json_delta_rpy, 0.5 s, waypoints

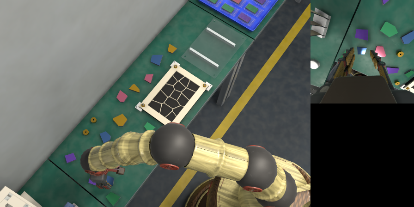R 596 134 64, -1 0 -100, 31 -95 0, 54. Base. Camera 261 308 1520, 18 -34 -92, -92 -40 -3

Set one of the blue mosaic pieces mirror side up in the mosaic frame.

{"arm": {"position": {"x": -1.8, "y": 0.9, "z": -45.1}, "rotation": {"roll": 0.0, "pitch": 0.1, "yaw": 0.0}}, "base": {"forward": -0.1, "left": 0.1, "turn_left": 0.0}}
